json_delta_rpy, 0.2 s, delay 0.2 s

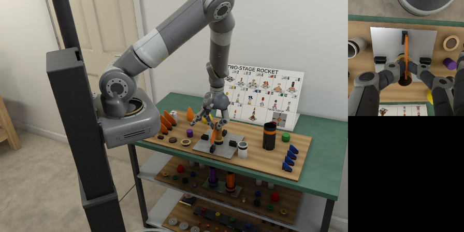R 468 135 143, -5 4 -100, -65 76 6, 0, tips 0 -11 176, 30 105 172, 0 10 178, -30 95 175. Base. Camera -65 -970 912, 26 83 -50, 94 -34 -9

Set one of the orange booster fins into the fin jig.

{"arm": {"position": {"x": 0.5, "y": 0.1, "z": -11.0}}}
